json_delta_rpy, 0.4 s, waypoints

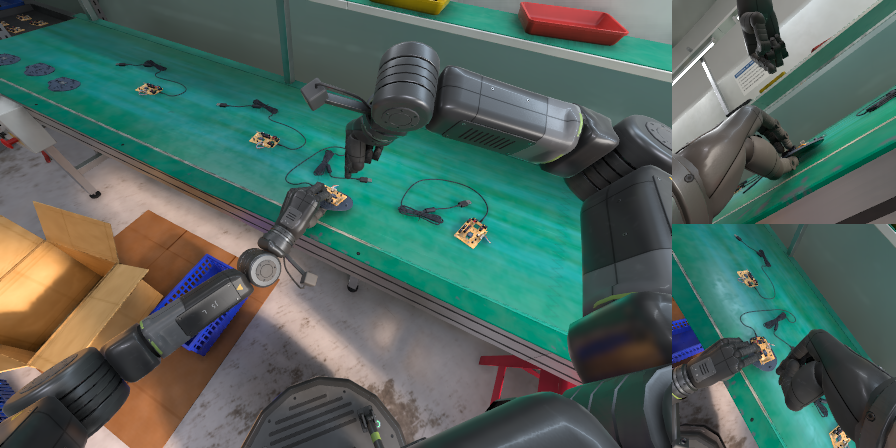R 495 -183 157, -9 15 -99, 96 -25 -12, 0, tips 21 44 80, 17 48 125, 6 43 74, -10 40 66, -22 39 60. L 549 -155 32, 58 -68 -44, -27 35 -90, 11, tips 17 -24 125, 20 -48 120, 4 -50 120, -9 -33 67, -19 -33 63. Camera 146 -26 511, 55 -22 -81, -30 -95 5

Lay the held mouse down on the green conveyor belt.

{"right": {"position": {"x": 0.1, "y": -0.1, "z": 0.0}, "thumb": {"thumb_x": 0.2, "thumb_y": 0.2, "thumb_z": -0.6}, "index": {"index_x": -0.2, "index_y": 0.2, "index_z": 0.3}, "middle": {"middle_x": 0.1, "middle_y": 0.4, "middle_z": 0.0}, "ring": {"ring_x": 0.6, "ring_y": -0.6, "ring_z": 0.2}, "little": {"little_x": 0.5, "little_y": 0.1, "little_z": 0.5}}, "left": {"position": {"x": -3.9, "y": 3.9, "z": -1.4}, "rotation": {"roll": 0.1, "pitch": 0.0, "yaw": 0.0}, "grip": 0.17, "thumb": {"thumb_x": 0.0, "thumb_y": 5.2, "thumb_z": 0.1}, "index": {"index_x": 0.0, "index_y": -0.8, "index_z": 0.9}, "middle": {"middle_x": 0.0, "middle_y": 0.1, "middle_z": 0.0}, "ring": {"ring_x": -0.3, "ring_y": 0.0, "ring_z": 0.5}, "little": {"little_x": 1.3, "little_y": 0.0, "little_z": 0.3}}}
